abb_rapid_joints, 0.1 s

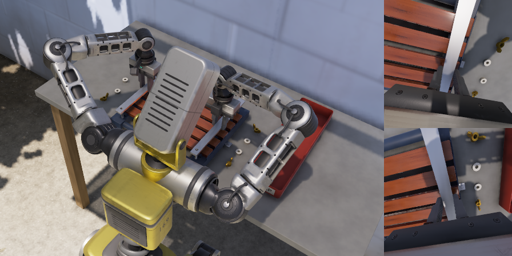R joints 125 16 -108 100 -58 79 78, 381 -14 900, 0 0 -100, -5 -100 0, 26. L joints -33 123 40 108 117 -84 34, 399 307 900, 0 0 -100, 5 100 0, 26. Torso joints 238. Base. Camera -589 -440 1992, 60 33 -73, 52 -85 4
T_ROB_R: MoveAbsJ [124.8,16.0,-107.5,99.7,-57.7,79.1,77.9], vmax, fine, tool0;
T_ROB_R: g_MoveTo 25.6;
T_ROB_L: MoveAbsJ [-32.9,123.2,40.4,107.9,116.9,-84.0,33.8], vmax, fine, tool0;
T_ROB_L: g_MoveTo 25.6;
Set_torso [237.9];
Set_base [0.0,0.0,0.0];

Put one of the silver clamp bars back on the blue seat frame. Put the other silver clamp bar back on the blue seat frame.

T_ROB_R: MoveAbsJ [124.5,15.9,-107.8,100.0,-58.1,78.6,78.1], vmax, fine, tool0;
T_ROB_R: g_MoveTo 1.3;
T_ROB_L: MoveAbsJ [-33.1,123.1,40.2,108.4,116.6,-83.5,34.2], vmax, fine, tool0;
T_ROB_L: g_MoveTo 0.0;
Set_base [-0.1,0.0,0.0];
